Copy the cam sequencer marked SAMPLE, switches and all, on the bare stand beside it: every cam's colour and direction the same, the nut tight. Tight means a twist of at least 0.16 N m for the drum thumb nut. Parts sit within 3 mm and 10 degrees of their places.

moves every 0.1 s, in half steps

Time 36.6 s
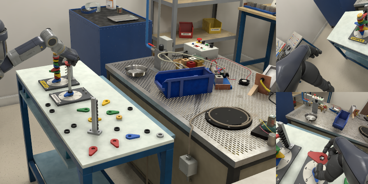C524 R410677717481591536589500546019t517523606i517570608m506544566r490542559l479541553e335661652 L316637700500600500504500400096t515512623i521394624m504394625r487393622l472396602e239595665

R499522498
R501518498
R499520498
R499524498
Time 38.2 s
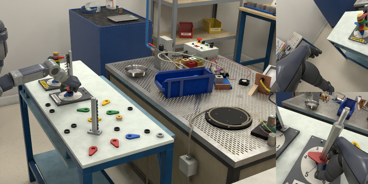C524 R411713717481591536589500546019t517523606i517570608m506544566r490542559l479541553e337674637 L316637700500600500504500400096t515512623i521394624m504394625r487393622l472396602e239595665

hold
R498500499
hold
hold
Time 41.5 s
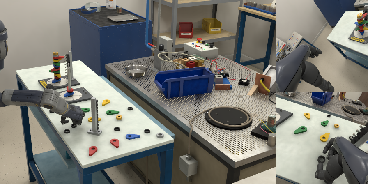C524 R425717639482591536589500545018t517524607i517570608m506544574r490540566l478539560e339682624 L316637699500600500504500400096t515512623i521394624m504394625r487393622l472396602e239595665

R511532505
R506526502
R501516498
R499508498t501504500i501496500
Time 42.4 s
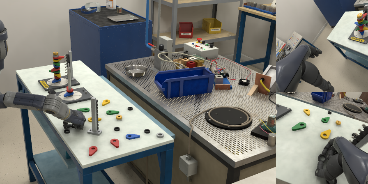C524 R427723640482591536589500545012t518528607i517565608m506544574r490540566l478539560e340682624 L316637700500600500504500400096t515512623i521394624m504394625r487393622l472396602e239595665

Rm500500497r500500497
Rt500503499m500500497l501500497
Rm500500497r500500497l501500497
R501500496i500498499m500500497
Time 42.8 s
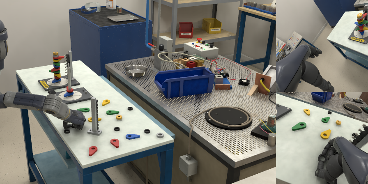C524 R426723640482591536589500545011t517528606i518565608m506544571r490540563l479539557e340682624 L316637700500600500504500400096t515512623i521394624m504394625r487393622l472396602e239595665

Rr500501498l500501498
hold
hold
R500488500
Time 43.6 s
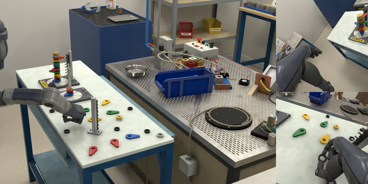C524 R426715643484591537592500540011t518528606i517565608m506544569r490541561l479540555e337680627 L316637699500600500504500400096t515512623i521394624m504394625r487393622l472396602e239595665

R484428566500530500500e448456546
R482430574500532500500e445446549
R480434580500530500500i500496499m500500499r500500499e444434553
R482438582500530500500i501496499l500500499
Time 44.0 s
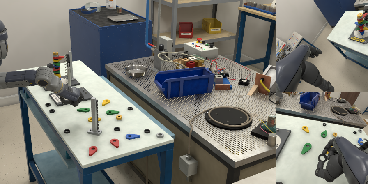C524 R423700659493591540598500517011t518528606i517565608m506544568r490541561l479540555e326669638 L316637700500600500504500400096t515512623i521394624m504394625r487393622l472396602e239595665

R481444584500528500500t500502499m500500498r500501498
R481446586500528500500t499503499i501495498l500501498
R480448588500526500500m500501498r500501498
R480450588500526500500m500501498
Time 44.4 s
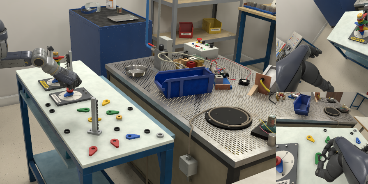C524 R419688679501591541600501496011t517529606i518565608m506544566r490542559l478541553e315647649 L316637700500600500504500400096t515512623i521394624m504394625r487393622l472396602e239595665

R480452588498528499500
R479452592499530498500t500502499
R481454592501530498500i500496498
R481460590500532500500m500500501
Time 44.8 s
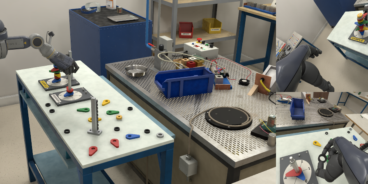C524 R415677699510591540597501475011t517529606i518565608m506545565r490542558l478541553e312632653 L316637700500600500504500400096t515512623i521394624m504394625r487393622l472396602e239595665

R484466583500536500500i501495498
R486474567501534498500t500503499m500499500
R491486549501530498500m500500499
R493496531502524501500r500500499
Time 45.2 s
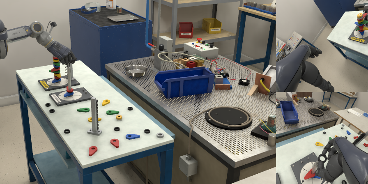C524 R412672715520591535588500452011t517529607i518565608m506544565r490542558l478541553e318633658 L316637700500600500504500400096t515512623i521394624m504394625r487393622l472396602e239595665

R495504517502518501500
R498504508
R500502500t500501499i500497499
Rm500499502r500500501l501500501
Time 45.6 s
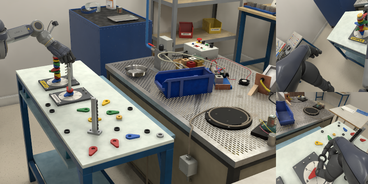C524 R412672718523591534584500445011t517529607i518565608m506545565r490542558l478541553e321633660 L316637700500600500504500400096t515512623i521394624m504394625r487393622l472396602e239595665

Rr500500502
R499500498m500499503
R499510496l500499501
R497520495
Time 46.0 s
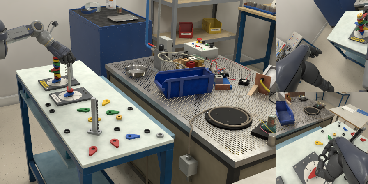C524 R411674718522591534584500445011t517529606i517565608m506543567r490542559l479541554e320634659 L316637700500600500504500400096t515512623i521394624m504394625r487393622l472396602e239595665

R497524495
R499522498e504506501
R501520498
R501518498
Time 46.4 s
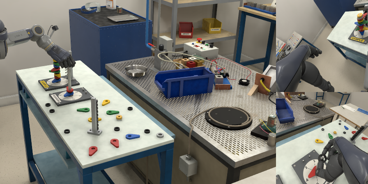C524 R411679717522591534584500445011t517529606i517565608m506543568r490542560l478540554e320636659 L316637700500600500504500400096t515512623i521394624m504394625r487393622l472396602e239595665

R499520496
R499524498
R499530498
R501538498
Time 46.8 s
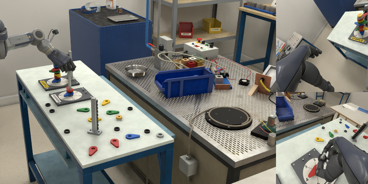C524 R411684717522591534584500445011t517529606i517565608m506543568r490542560l478540554e321639658 L316637700500600500504500400096t515512623i521394624m504394625r487393622l472396602e239595665

R501546498e511518499
R499554498e511520499
R499556498
R499556498500500500500
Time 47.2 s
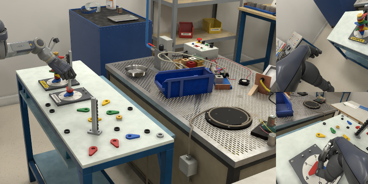C524 R411696717522591534584500445011t517529606i517565608m506543568r490542560l478540554e323644657 L316637700500600500504500400096t515512623i521394624m504394625r487393622l472396602e239595665

R499554498
R499552498
R499546498
R499536498e512510501
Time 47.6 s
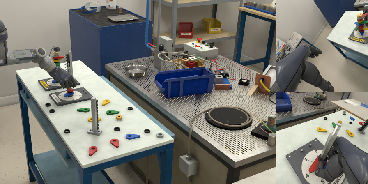C524 R411708717522591534584500445011t517529606i517565608m506543568r490542560l478540554e326651655 L316637700500600500504500400096t515512623i521394624m504394625r487393622l472396602e239595665

R499520498e509502505
R499510498
hold
hold
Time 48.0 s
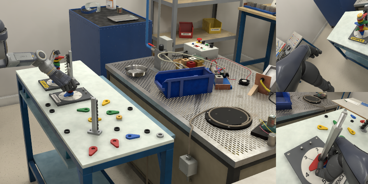C524 R411711717522591534584500445011t517529606i517565608m506543568r490542560l479540554e326651655 L316637700500600500504500400096t515512623i521394624m504394625r487393622l472396602e239595665

hold
R501500498i500498499
Rt500500501i500499500
Rt500498500i500502500
R499496496t500499500i500501500
R492492485t500498500i500502500
R490484470t499497500i499503500
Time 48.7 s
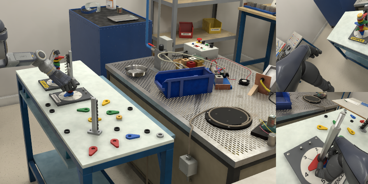C524 R411711716522591534584500445013t518527606i517566608m506543568r490542560l479540554e325651654 L316637700500600500504500400096t515512623i521394624m504394625r487393622l472396602e239595665

R497474451500498500500t499490501i499511499m500500503r500500502l500500502
R514468440500492500500t498491501m500500504r500498503l500500503
R552476448500484500500t498494500i499507500m500500505r500498504e493490502
R587488462500478500500t499498499r500498503e527488528
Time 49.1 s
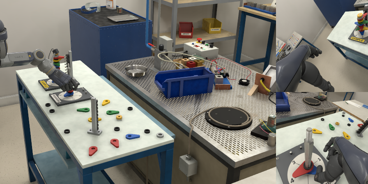C524 R415705706520591536587500451028t516518607i516577607m506543572r490540562l478540557e320650651 L316637699500600500504500400096t515512623i521394624m504394625r487393622l472396602e239595665

R606500477500478500500m500500502r500500502l500500502e555492542
R611508489500480500500m500500501r500500502e575494545
R611512497500480500500m500500501e587496545
R606516500500480500500e593498538
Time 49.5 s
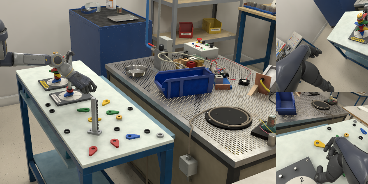C524 R438707703513592538594501465028t516517606i516577608m506543574r490540565l478540559e335648661 L316637700500600500504500400096t515512623i521394624m504394625r487393622l472396602e239595665

R595522501501480498500r500500501l501499501e592502527
R582524502501480498500
R558528501500482500500
R533528501502486501500
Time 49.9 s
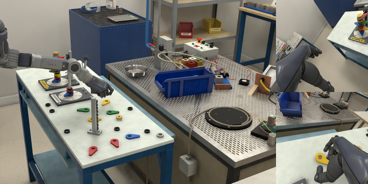C524 R456712704508592539598500479028t516517606i516577608m506543574r490540566l479539560e353649665 L316637700500600500504500400096t515512623i521394624m504394625r487393622l472396602e239595665

R512518501
R501504498501498498500
hold
R499498498
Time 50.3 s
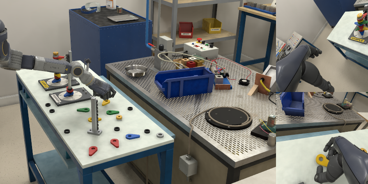C524 R458715704507591540598500482028t516517606i516577608m506543574r490540566l479539560e355651664 L316637700500600500504500400096t515512623i521394624m504394625r487393622l472396602e239595665

hold
R501502498
R507514498
R513528497
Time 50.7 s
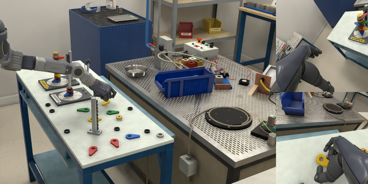C524 R459717704507591540598500482028t516517606i516577608m506543574r490540566l479539560e357651664 L316637700500600500504500400096t515512623i521394624m504394625r487393622l472396602e239595665

R511530497
R505524497
R499516498
R499508498t501504500i501496500
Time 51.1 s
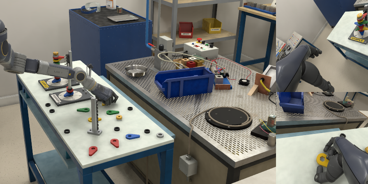C524 R461722704507591540598500482028t516517606i516577608m506543574r490540566l479539560e360654663 L316637700500600500504500400096t515512623i521394624m504394625r487393622l472396602e239595665

R499502498t501505500i501495500
R497502497i501495500
Ri500495500
Rt500502500i500495500
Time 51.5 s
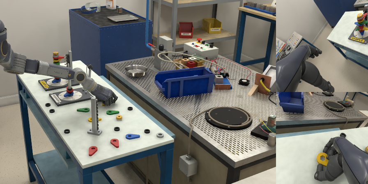C524 R460723704507591540598500482021t517522606i517572608m506543574r490540566l479539560e360654662 L316637699500600500504500400096t515512623i521394624m504394625r487393622l472396602e239595665

Ri500495500
Rt499499500i500499500
R499500498t500502499i501497498m500500498r500501498l500500498
R499490498t500505499i501495498m500500497r500500497l500500497
R497478497i501495498m500500497l501500497
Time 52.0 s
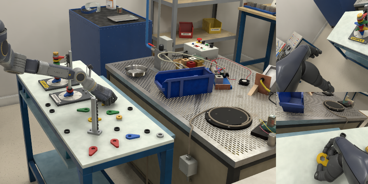C524 R461722704507591540598500482019t517522606i517569607m506543572r491540564l479539558e360654663 L316637700500600500504500400096t515512623i521394624m504394625r487393622l472396602e239595665

R490456499500494500500m500500497r500500497l501501497e484478512
R481436503500488500500t500502499i500496499m500500497r500500497
R467422506500480500500m500500497l500500498
R458414509500472500500m500500497r499501497l500500498
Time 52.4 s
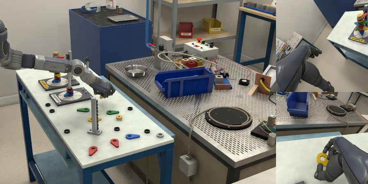C524 R457710705504591540600500491019t517523606i517569608m506543569r491540561l479540555e354649665 L316637700500600500504500400096t515512623i521394624m504394625r487393622l472396602e239595665

R449414511500470500500t500502499m500500497
R444418514500472500500t500503499i501495499
R438424516500472500500t500504498i501494498m500501498r500501498l500501498e462474504
R435428517502470501500i501493498m500501498e462472504
